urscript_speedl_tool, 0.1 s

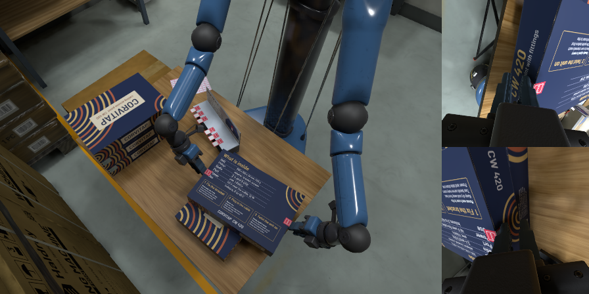R -82 926 440, 45 84 -31, -69 55 47, 15. L 232 924 226, -45 84 30, -69 -54 48, 15. Base. Camera 1694, -1 86 50, 100 1 0

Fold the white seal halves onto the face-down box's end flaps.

speedl(in_tool([-0.003, 0.033, -0.036, 0.00, 0.00, 0.00]), a=5) # right
rq_move(212) # right
speedl(in_tool([0.004, -0.035, -0.033, 0.00, 0.00, 0.00]), a=5) # left
rq_move(212) # left
set_base([0.000, 0.000, 0.00])
